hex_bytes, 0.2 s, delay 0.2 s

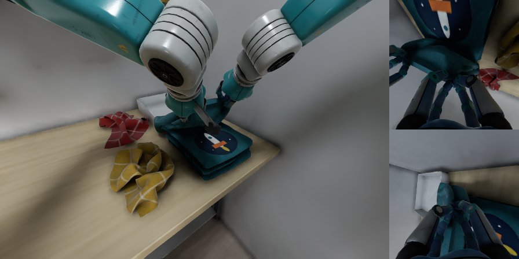R 101 149 421, -10 68 73, -20 70 -68, 1, tips 0 -5 124, 9 0 124, 0 9 124, -11 0 125. L -20 151 338, -2 68 73, -15 72 -67, 4, tips 0 5 123, 12 0 122, 0 -12 121, -4 0 124. Base. Head 5 32. Camera 1110, 0 53 85, 100 0 0

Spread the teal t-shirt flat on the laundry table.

8628807F37E481C7F3FFF80080080080080080080080080080080080085387D7F87EC8047F3FFF800800800800800800800800800800800800800800800800800
